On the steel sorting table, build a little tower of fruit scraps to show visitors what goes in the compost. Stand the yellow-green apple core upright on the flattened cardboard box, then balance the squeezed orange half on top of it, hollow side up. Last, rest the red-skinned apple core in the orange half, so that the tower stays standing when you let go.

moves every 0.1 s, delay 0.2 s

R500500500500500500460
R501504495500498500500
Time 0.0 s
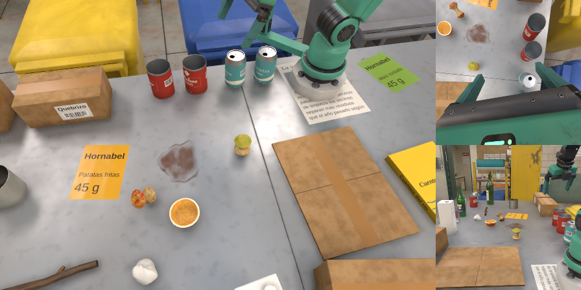C557 R510607405458590487454491588110

R503509487500495501500
R505517477499492501500
R506523468499489501500
R508529460499487501500
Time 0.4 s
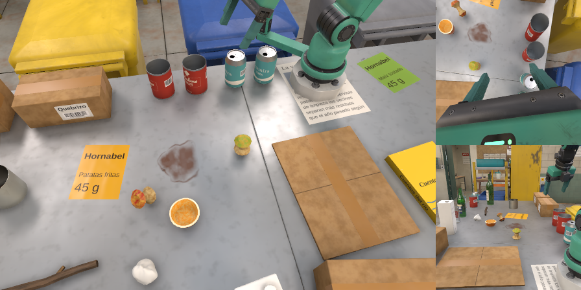C557 R511609403458589485451491587076

R510532454499485500500
R512536450499485500500
R513538448499485499500
R515539451500486499500
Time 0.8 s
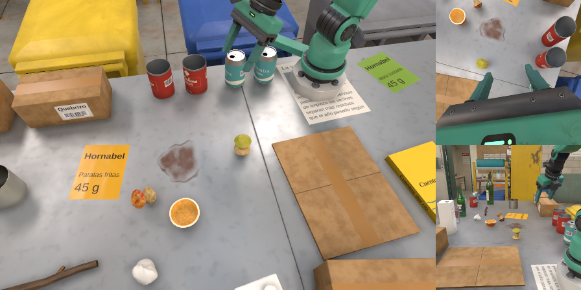C557 R513619389460589478438491578070

R516539455500486498500
R518539463499488500500
R520538472498490501500
R519536480497493502500
